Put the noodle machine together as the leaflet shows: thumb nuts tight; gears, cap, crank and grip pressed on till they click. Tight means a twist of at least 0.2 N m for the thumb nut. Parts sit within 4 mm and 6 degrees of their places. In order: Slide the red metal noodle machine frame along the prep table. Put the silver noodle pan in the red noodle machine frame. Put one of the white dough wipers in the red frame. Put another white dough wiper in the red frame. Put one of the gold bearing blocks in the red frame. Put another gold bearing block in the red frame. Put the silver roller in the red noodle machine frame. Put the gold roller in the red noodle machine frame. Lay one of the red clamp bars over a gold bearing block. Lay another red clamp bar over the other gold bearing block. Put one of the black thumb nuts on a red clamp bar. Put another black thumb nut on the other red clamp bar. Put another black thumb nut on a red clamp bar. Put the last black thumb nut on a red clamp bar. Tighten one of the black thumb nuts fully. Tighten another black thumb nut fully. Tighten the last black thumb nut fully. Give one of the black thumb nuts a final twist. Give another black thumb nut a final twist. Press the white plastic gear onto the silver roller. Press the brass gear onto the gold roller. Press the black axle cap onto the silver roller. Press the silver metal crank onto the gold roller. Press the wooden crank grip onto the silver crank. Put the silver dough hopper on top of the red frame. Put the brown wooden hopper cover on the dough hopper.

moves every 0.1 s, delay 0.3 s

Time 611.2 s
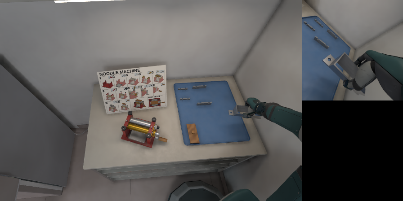C559 R640701355515599497517500599028t515517624i515574625m506545563e607590266

hold
R499500500 B500500501
B500500508
B500500518
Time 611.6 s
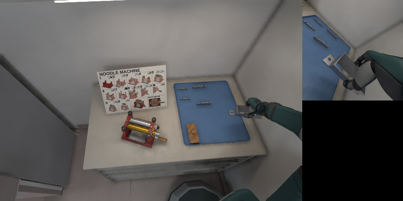C559 R641701355515599497517500599028t515517624i515574625m506545563e607590266

B500500529
B500500538
B500500547
R499499500 B500500555
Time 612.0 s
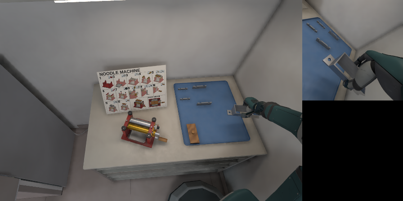C559 R634701356515599498512500599028t515517624i515574625m506545563e605590266

B500500562
B500500568
B500500574
R499500500 B500500579
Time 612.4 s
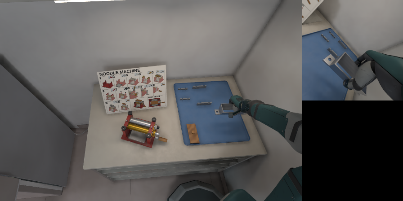C559 R613701360515599500497500600025t515518624i515572625m506545563e598590266

B500500582
B500500584
B500500585
B500500585
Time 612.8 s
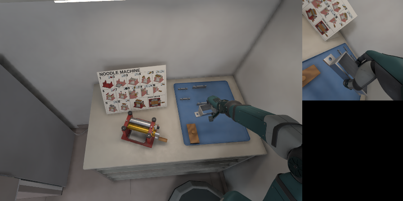C559 R581701358515599504475500597025t515518624i515572625m506545563e588590263

B500500584
B500500581
B500500577
B500500573
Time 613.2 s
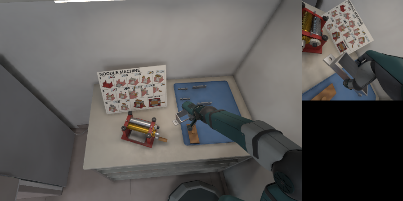C559 R544701347513599507449500586025t515518624i515572625m506545563e578590259

B500500568
R500499500 B500500561
B500500553
B500500544
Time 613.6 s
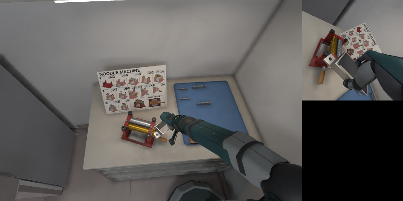C559 R522701334512599510434500575025t515518624i515572625m506545563e570590252

B500500535
R501500500 B500500526
B500500517
R501499501
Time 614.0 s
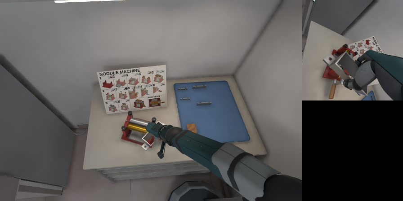C559 R507701322510599511424500565025t515518624i515572625m506545563e566590248

R500499501 B503500501
B509500499
B516500500
B523500500
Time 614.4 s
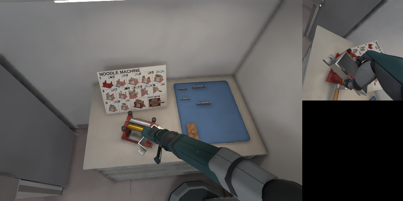C559 R505701320510599512423500564025t515518624i515572625m506545563e565590247

B529500499
B535500499
B541500499
B547500500
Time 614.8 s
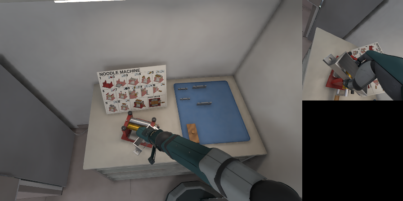C559 R496701319510599512423500564025t515518624i515572625m506545563e557590246

B552500500
Rt502519497i502482496 B557500500
B562500499
B565500499
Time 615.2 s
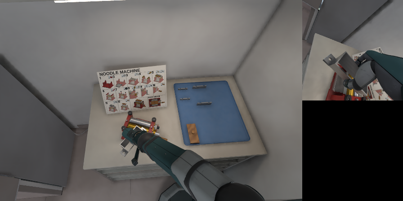C559 R477701318510599512423500564025t515518624i515572625m506545563e538590245

B568500499
B571500499
B574500499
B576500499
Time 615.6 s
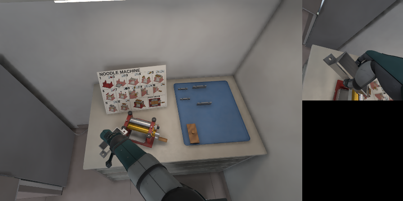C559 R451701317510599512423500564025t516519624i515573625m506545563e511590243

B576500499
B576500499
B576500499
B576500499
